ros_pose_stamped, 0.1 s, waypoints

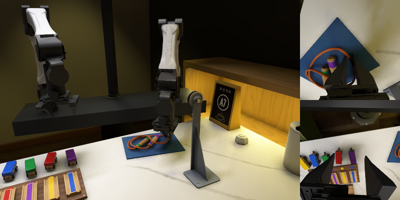R 273 -216 913, -2 0 -100, 8 100 0, 75. L 313 187 777, 1 -5 -100, 62 78 -3, 18. Camera 1109 -90 1224, -92 23 -32, 25 97 -2
right_pose: {position: {x: 0.2726, y: -0.2156, z: 0.9129}, orientation: {x: -0.040, y: -0.999, z: 0.002, w: 0.009}}
right_gripper: {position: 0.0750}
left_pose: {position: {x: 0.3126, y: 0.1870, z: 0.7766}, orientation: {x: 0.327, y: 0.945, z: -0.020, w: 0.010}}
left_gripper: {position: 0.0179}

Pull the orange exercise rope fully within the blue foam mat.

right_pose: {position: {x: 0.2728, y: -0.2153, z: 0.9130}, orientation: {x: -0.039, y: -0.999, z: 0.007, w: 0.007}}
left_pose: {position: {x: 0.3126, y: 0.1870, z: 0.8066}, orientation: {x: 0.326, y: 0.945, z: -0.019, w: 0.020}}
left_gripper: {position: 0.0230}
